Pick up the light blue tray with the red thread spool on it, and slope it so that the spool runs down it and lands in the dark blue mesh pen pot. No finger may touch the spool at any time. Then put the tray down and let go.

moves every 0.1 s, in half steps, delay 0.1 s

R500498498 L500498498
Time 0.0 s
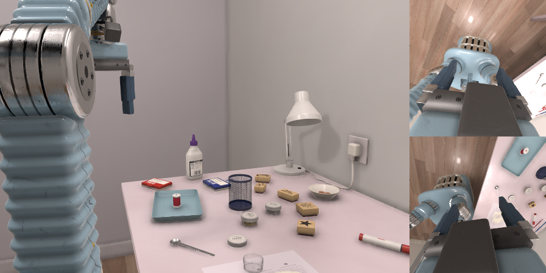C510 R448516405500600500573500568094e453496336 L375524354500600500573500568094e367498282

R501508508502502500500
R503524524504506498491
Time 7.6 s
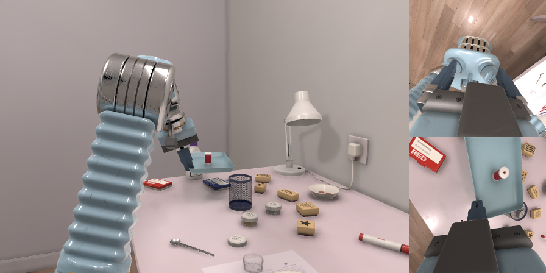C510 R485559470524590537595471509002e472503368 L376524354500600500573500568094e367498282

R498484496513500507500
R500482496515500510500
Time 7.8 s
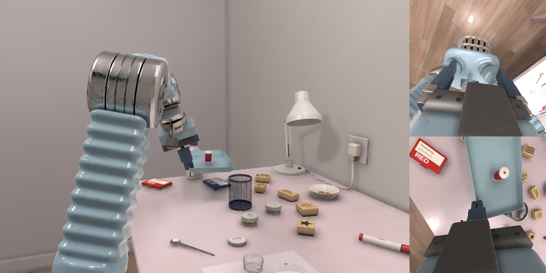C510 R485558470522589540596473508002e469502367 L375524354500600500573500568094e367498282

R500482498517500512500
R500482498517500512500
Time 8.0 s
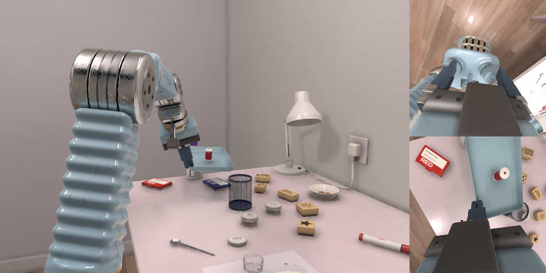C510 R485557469518588545597476507002e465501364 L375524354500600500573500568094e367498282

R500482496515502510500
R500484496515500510500
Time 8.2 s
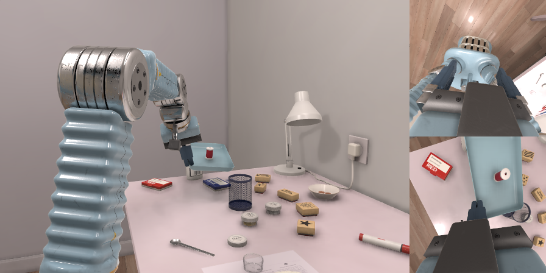C510 R485555469514585550598480505002e463500362 L375524354500600500573500568094e367498282

R502486496515500510500
R502484496513500509500
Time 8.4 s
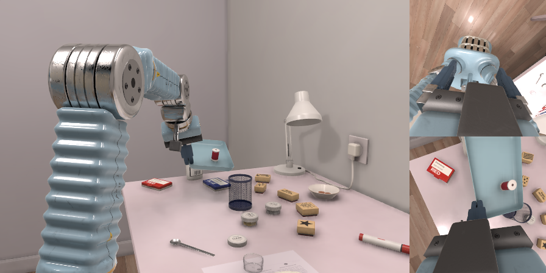C510 R485554469511583554599484504002e461499360 L375524354500600500573500568094e367498282

R500484496513500509500
R500484496513500509500
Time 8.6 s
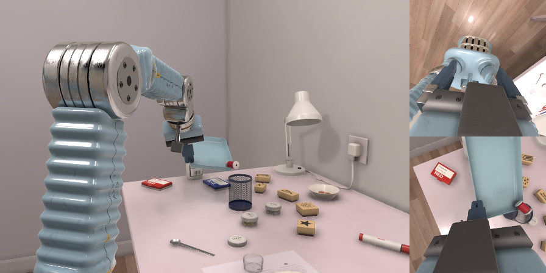C510 R485553469509581558599487503002e461498358 L375524354500600500573500568094e367498282

R503486494515500510500
R503486494515500510500
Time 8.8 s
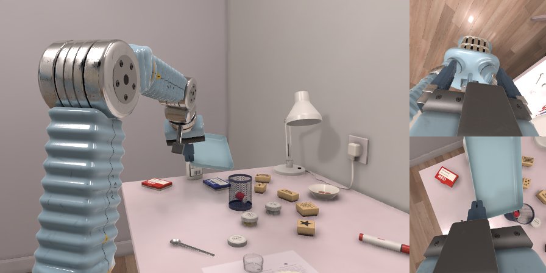C510 R485552469506578562599490503002e460498356 L375524354500600500573500568094e367498282

R503486494515500510500
R503486494513500509500
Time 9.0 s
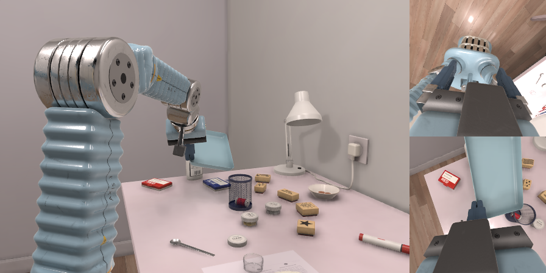C510 R485551469503575566600494502002e460498354 L375524354500600500573500568094e367498282

R503486494511500507500
R503488494510500505500
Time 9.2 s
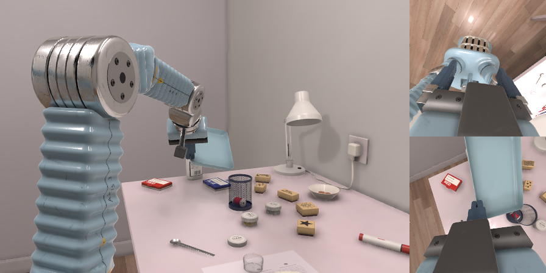C510 R486550468501572570600497502002e460497352 L375524354500600500573500568094e367498282

R502492496506500505500
R500494498504500502500
